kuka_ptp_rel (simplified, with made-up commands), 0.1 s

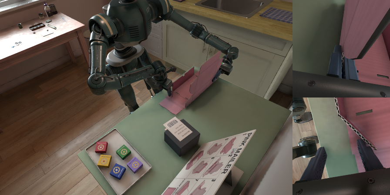R joints 63 43 -78 113 75 -77 -23, 396 -97 25, 0 27 -96, 100 1 0, 56. L joints 48 34 -45 57 118 -79 -87, 549 155 45, -2 -91 -42, -100 0 3, 2. Torso joints 358. Base. Camera 915 -695 783, -53 46 -71, 70 71 -7

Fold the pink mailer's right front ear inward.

R: PTP_REL {A1 0.64, A2 -2.77, A3 0.12, A4 -2.64, A5 0.07, A6 -0.54, A7 0.05}
R: GRIP(56.4)
L: GRIP(0.0)
